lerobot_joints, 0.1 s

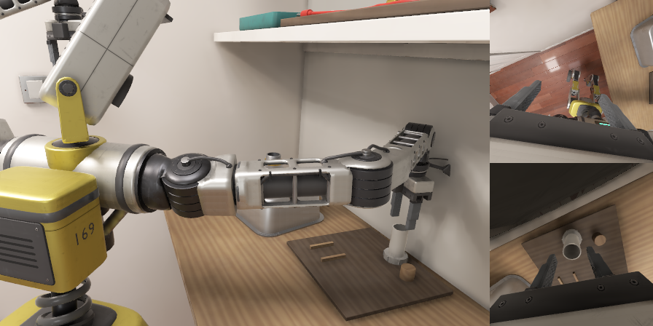R joints 112 80 -110 59 -87 93 -135, 376 -638 981, 1 0 -100, -92 -40 -1, 57. L joints -13 146 50 82 146 -113 37, 333 228 1318, 0 0 -100, 0 -100 0, 110. Torso joints 398. Base. Camera -468 -459 1388, 91 25 -33, 26 -96 1
{"right_j1.pos": 112.4, "right_j2.pos": 80.4, "right_j3.pos": -110.2, "right_j4.pos": 59.0, "right_j5.pos": -87.5, "right_j6.pos": 93.3, "right_j7.pos": -135.4, "right_grip.pos": 52, "left_j1.pos": -12.6, "left_j2.pos": 146.5, "left_j3.pos": 49.9, "left_j4.pos": 81.5, "left_j5.pos": 146.1, "left_j6.pos": -112.8, "left_j7.pos": 36.7, "left_grip.pos": 100, "t1.pos": 397.7, "forward.pos": 0.0, "left.pos": 0.0, "turn_left.pos": 0.0}

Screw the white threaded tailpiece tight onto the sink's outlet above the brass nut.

{"right_j1.pos": 110.5, "right_j2.pos": 80.8, "right_j3.pos": -110.7, "right_j4.pos": 59.7, "right_j5.pos": -86.9, "right_j6.pos": 91.1, "right_j7.pos": -135.1, "right_grip.pos": 52, "left_j1.pos": -12.6, "left_j2.pos": 146.5, "left_j3.pos": 49.9, "left_j4.pos": 81.5, "left_j5.pos": 146.1, "left_j6.pos": -112.8, "left_j7.pos": 36.7, "left_grip.pos": 100, "t1.pos": 397.7, "forward.pos": 0.0, "left.pos": 0.1, "turn_left.pos": 0.0}
